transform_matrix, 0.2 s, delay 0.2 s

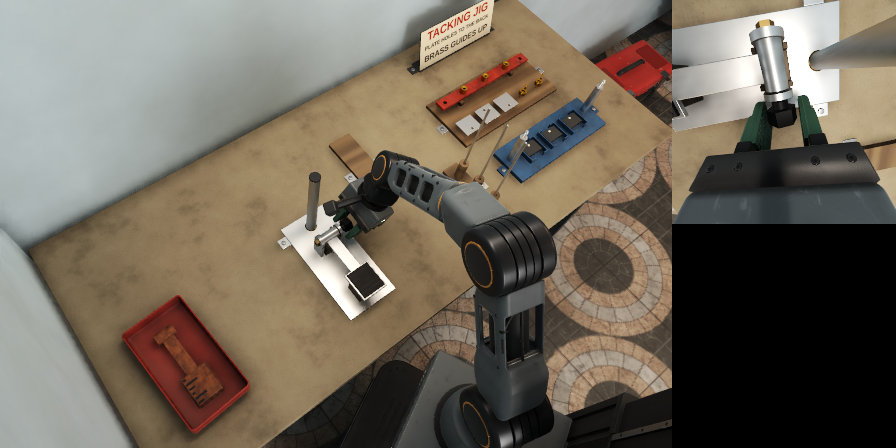R 459 -235 51, 28 27 -92, 89 -42 15, 35. Base. Camera 295 303 1088, 16 -45 -88, -88 -47 8
matrix: 0.344 0.895 0.285 0.459 0.867 -0.419 0.270 -0.235 0.361 0.154 -0.920 0.051; gripper: 0.035
base: 0.000 0.000 0.000

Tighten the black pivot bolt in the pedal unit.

matrix: 0.575 0.744 -0.340 0.453 0.769 -0.350 0.534 -0.234 0.278 -0.569 -0.774 0.051; gripper: 0.038
